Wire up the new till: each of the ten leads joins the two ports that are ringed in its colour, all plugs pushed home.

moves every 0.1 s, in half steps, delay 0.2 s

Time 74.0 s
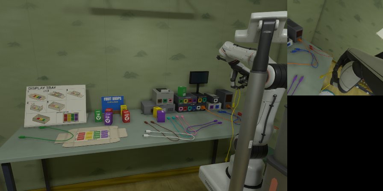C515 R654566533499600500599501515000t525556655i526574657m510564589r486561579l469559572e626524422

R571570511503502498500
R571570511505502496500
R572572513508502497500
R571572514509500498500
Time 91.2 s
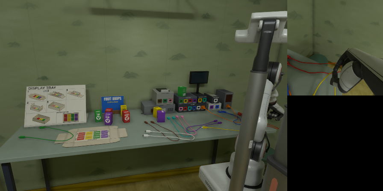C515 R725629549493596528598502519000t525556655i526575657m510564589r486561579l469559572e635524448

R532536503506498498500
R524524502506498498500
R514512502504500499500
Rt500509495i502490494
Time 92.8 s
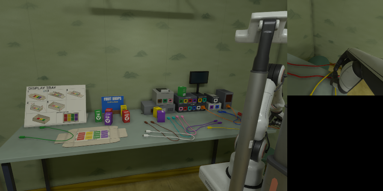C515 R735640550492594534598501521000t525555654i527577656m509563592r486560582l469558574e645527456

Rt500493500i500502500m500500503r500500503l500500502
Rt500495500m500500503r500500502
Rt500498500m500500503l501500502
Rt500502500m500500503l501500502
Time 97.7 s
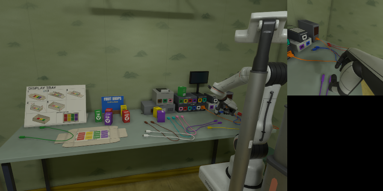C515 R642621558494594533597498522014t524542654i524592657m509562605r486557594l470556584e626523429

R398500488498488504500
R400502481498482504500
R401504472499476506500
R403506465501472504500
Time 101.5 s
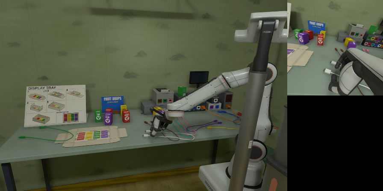C515 R509632503459591508508495600014t524542654i524592657m509562605r486557594l470556584e621523438

R486534511
R494532505
R498526501
R502514499
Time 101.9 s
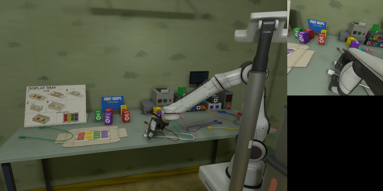C515 R505637506459591508509495599014t524542654i524592657m509562605r486557594l470556584e613523441

R504508499i500501500
hold
Rt499499501
R503504500
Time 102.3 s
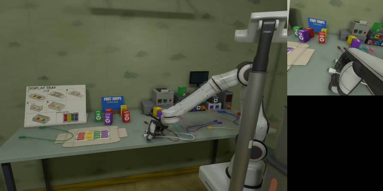C515 R504640506459591509509494599013t525542654i524591656m509562605r486557594l470556584e611524442

Rt498498502
Rt498501502i500497500
Rt499504501i501495500
R503506500
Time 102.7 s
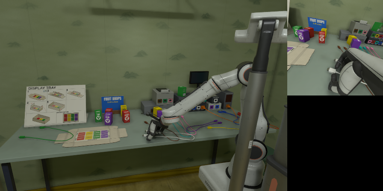C515 R504641506459591508509495599013t525543653i525592657m509562605r486557594l470556584e611524442

Ri500495500
R502506503i500495500
Ri500495500
Rt499502501i501495500
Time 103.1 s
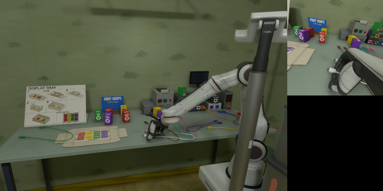C515 R504641506459591508509495599007t526546653i525587657m509562605r486557594l470556584e611524442

Ri501495500
Rt499503500i501496498m500500499
Rt500512495i502487492m500500496r500501497l500500497
Rt501522490i504479487m500499495r500500496l501500496
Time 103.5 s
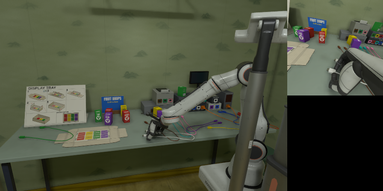C515 R504641506459591508509495599004t526547654i526582657m509562605r486557594l470556584e611524442

Rt502524489i505478486m500500495r500500496
Rt502525488i505476486m500500495r500500496l501501496
Rm500500496r500500496
Rm500500496r500500496l501501497
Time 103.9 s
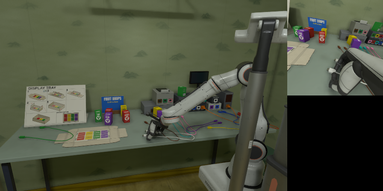C515 R504641506459591508509495599002t526548653i526581656m509562600r486557590l470556581e611524442

Rm500500496r500501496l500501497
hold
Rm500500496r499501496l500501497
hold
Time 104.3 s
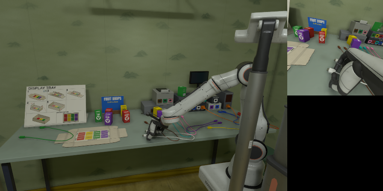C515 R504641506459591508509495599002t526548653i526581657m509562595r486557585l470557577e611524442

Rm500501497r499501497l500501497
hold
Rt501519491i504482489r500501499l500501499
R504504502t500507497i501493497r500500501l500500501
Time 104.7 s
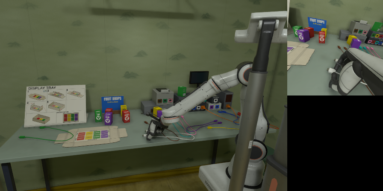C515 R504641506459591508509495599002t526548654i526581657m509562591r486558582l469558574e611524442

R506502501502502499500t500499500i500501500m500499501r500499501
Rt500498500l501499501
Rt500498500i500502500
Rt500497500i500502500
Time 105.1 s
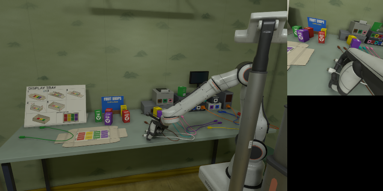C515 R504641506459591509510495599003t527548653i526581657m509563590r486558581l469559573e611524442

R504502499t500496501i500503500
Rt499496501i500503500
Rt499496501i500503500
Rt498496501
Rt498496501i499502500
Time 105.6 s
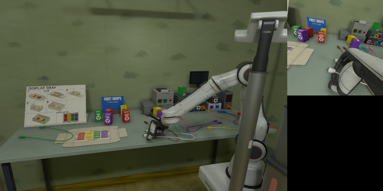C515 R505641506459591509510494599007t528545653i526585656m509562591r486557582l469558574e611524442

R503502500t496502502i499498500m500500515r500500512l501497511
R503504500t497505502i500496500
R504506499
R503508500500500500500t498504501i501495500
R504508502t498502500i500496499m499500500
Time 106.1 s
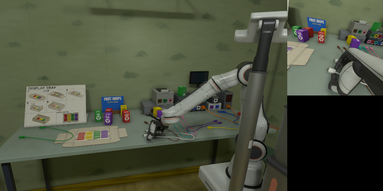C515 R505641506459591509510494599006t526545653i525585656m509561603r486557591l470555582e611524442

Rt499511495i502488493m500500496r500500497l500501497
Rt501520490i504480487m500499495r500500496l501500496
Rt501523489i505478486m500500495r500500496l501501496
Rt501524489i504477487m500500495r500500496l501501496
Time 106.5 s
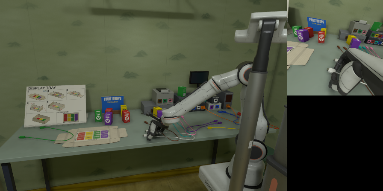C515 R505641506459591509510495599002t526548653i526582656m509562604r486557593l470555584e611524442

Rm500500495r500500496l501501496
Rm500500496r500501496
R504502502i504477486m500500496r500501496l500501497
R507484502500502500500m500500496r500501496l500501497
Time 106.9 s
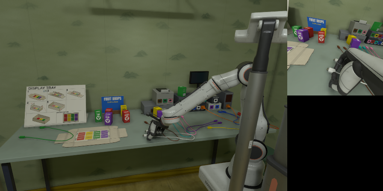C515 R505641506459591509510495599002t527549653i526582656m509562598r486557588l470556579e611524442

R514460505500504500500t501524488m500500496r500501496l500501497
R530432507499512498500t503524488m500501496r499501496l500501497
R547420509496520498500t502521490i504480488m500501497
R557418509493522498500t502516493i503484491m500501497r499501497l500501498
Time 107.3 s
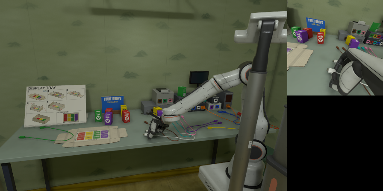C515 R506637507459591509511495599001t525549654i526582657m509561592r486558583l470558575e614523441

R560418512493524498500t502517492i503483490m500502498r500502498l500501498
R561418514495526496500t503519491i504481489l500501499
R561420514495526496500t503522489i505479487m500501500r500502500
R561418517495526496500t503524487i505477485
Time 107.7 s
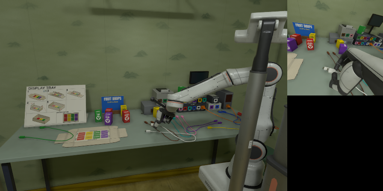C515 R516622509461591512525498597002t525549654i526582657m509563589r486559580l469559572e627522436

R562418518496528495500
R561420517498528494500
R561420517499528496500
R559420518498528497500
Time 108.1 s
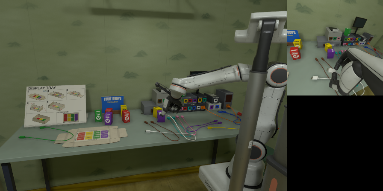C515 R530602513466593517545500589003t525549654i526582657m509564588r486561579l469560572e635523433

R559420518498528497500
R559420518499526496500
R557422522499526496500
R554422532500526497500
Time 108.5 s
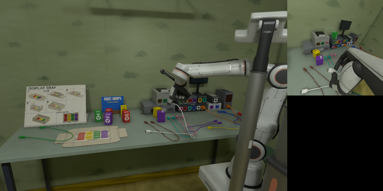C515 R543585517471593522563501578003t525549654i526582657m509564588r486561579l469560572e639524431

R551424544502524499500
R549428551503522500500
R548426554504522502500
R547426552506522501500
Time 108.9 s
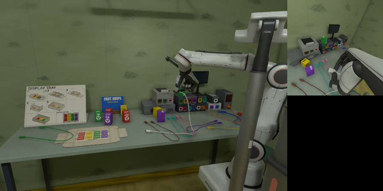C515 R554568524476593527576500565003t525549654i526582657m509564588r486561579l469560572e637523430

R546426553506520501500
R546428553506520501500
R548432554506522501500
R550456555506520501500
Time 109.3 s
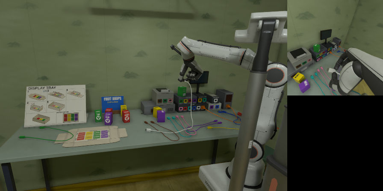C515 R564552536479592532585500553003t525549654i526582657m509564588r486561579l469560572e631523433

R552486558506518501500
R552526556503516500500
R550558552503514500500t504524487
R549574551502512499500
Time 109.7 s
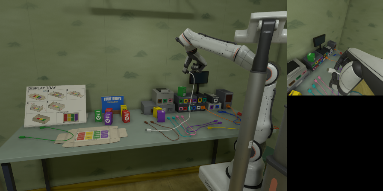C515 R575543548483591538591500540003t525549654i526582657m509564588r486561579l469560572e625522437

R549576548502512499500
R549574548502510499500
R549574548502510499500
R548574549502512499500
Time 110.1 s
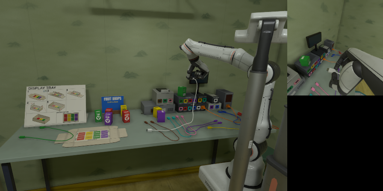C515 R586557559486591539595501532003t526549654i526582657m509564588r486561579l469560572e625522438

R548576549502512499500
R546578548502510499500
R546578548502508499500
R545576546503506500500
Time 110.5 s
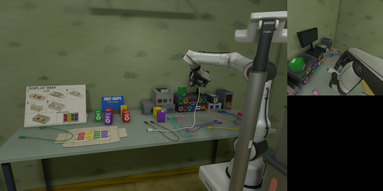C515 R596573571490591540597500524003t526549654i526582657m509564588r486561579l469560572e623523442

R544580544501506502500
R543580543502504499500
R543582543502504499500
R543578543502504499500
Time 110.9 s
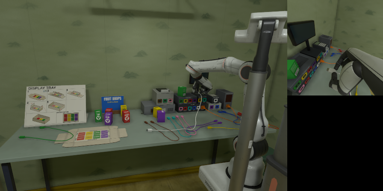C515 R605587580491591541598500520003t526549654i526582657m509564588r486561579l469560572e620523449

R543580543
R541580544502504499500
R543582543
R540578543503504500500
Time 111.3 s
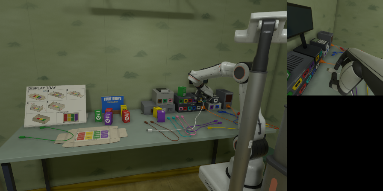C515 R614605590493591541599500517003t526549654i526582657m509564588r486561579l469560572e619525459

R537572539504504502500
R531562534
R522552529503502500500
R510538523
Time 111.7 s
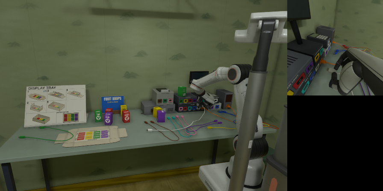C515 R624624601494591542599500514003t526549654i526582657m509564588r486561579l469560572e618529471

R503528518
R501514512503500500500
R498504507t504521490i504481489r500501499
R498498504t504517492i503484491m500501498r499501498l500501499
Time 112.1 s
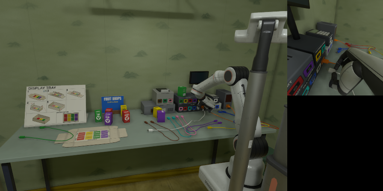C515 R627633606494590542599501513003t526549654i526582657m509564588r486561579l469560572e617533478

Rt503512495i502489494
Rt502511495i502490495m500500499
Rt501511495m500499501r500500501l501499501
hold
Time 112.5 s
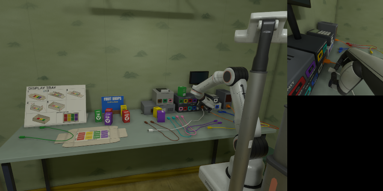C515 R627634608494590543599501513003t528549654i526582656m509565587r485562578l468561571e617534479

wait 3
R500498497
R499498496
hold
hold
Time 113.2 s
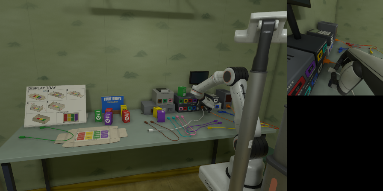C515 R627634608494590543599501513003t528549654i526582656m509564588r485562579l468560572e617534479

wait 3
R497496512497486500500
R494492525494476499500
R497494525496482501500t500512494i502489494m500500501
R497496520t498513495i502487494
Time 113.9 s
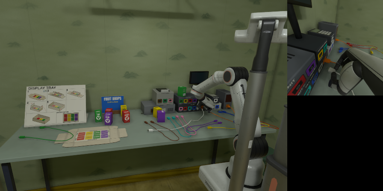C515 R626634609492590542599501517003t528549654i526582656m509564588r485562579l468560572e617534479

R498498514t498512495i502488494
R497496512t499515494i503485493
R498498511t501517492i504483490
R499502508t502520491i504480489
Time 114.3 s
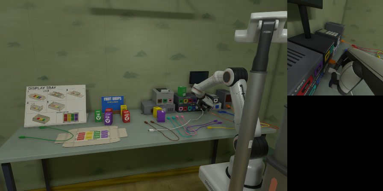C515 R625633613489591539597501524003t526549654i526582657m509564589r485562579l468560572e618535481

R499500506t502522489i503478486
Rt502525488i502476485
Rt503526487i503475484
R499502506500500500500
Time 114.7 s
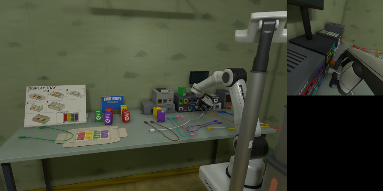C515 R625633615489591540597501524002t524549654i528581657m509564589r485562579l468560572e617536483

R499502506
hold
R498500507
hold
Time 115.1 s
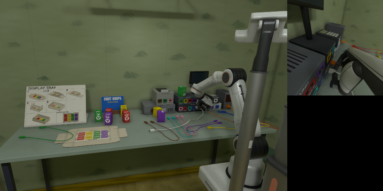C515 R625633615490591540597501523002t523550654i527582657m509564589r485562579l468560572e617536483

hold
R500500500
R502500493498496501500
R503500488
R503500485t505523488i504476485
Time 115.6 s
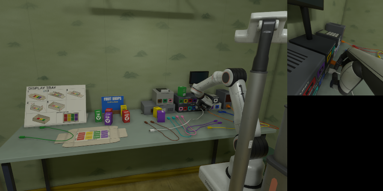C515 R625633615490591540597501523002t523550654i527582657m509564589r485562579l468560572e617536483

Rt504519491i503479488m500501499r500501499l500500499
R501498494t503515493i502483490m500501497r500501497l500501498
Rt502512495i503487493m500501498r500501498l500501499
Rm500499500
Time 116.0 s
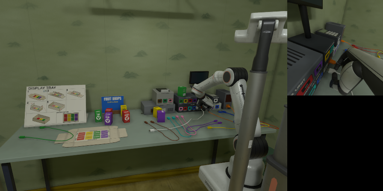C515 R625633613489591539597501525002t524549654i525582657m509564589r486562579l468560571e618535481

R502498499r500499501l501499502
R502498499500502500500
R500498500499510498500
R498498501496518498500
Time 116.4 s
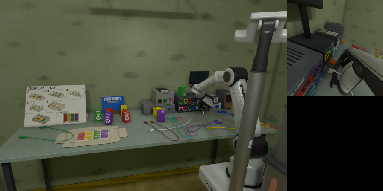C515 R625633613489591539597501525002t524549654i527582657m509564587r486562578l468560570e618534481

R498498504494522499500t502513494i502486492m500500501
R498498504494520499500t502516493i502483490
R498498504496512498500t503518492i503481489r500500501
R499498506t503521490i505479487m500500501
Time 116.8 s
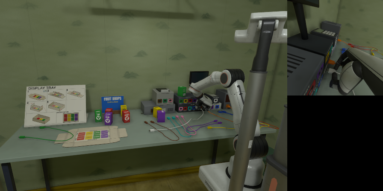C515 R625633613495592538599501511002t524549654i527582657m509564588r486561579l468560572e616537485

R500498507t503520490
R500498510t502516493i503483490m500501499r499501498l501501499
Rt502512495i503487493
Rt502513494i503486492m500500499r500500499l501500500
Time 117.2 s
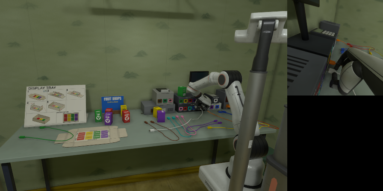C515 R625633615497593537600500508002t524549654i525582657m509564589r486561579l468559572e615539488

R498498504t502515493i503483490m500499501
Rt502518492i503481489r500500501
R499498506t503521490i504478487
Rt504523488i505476485
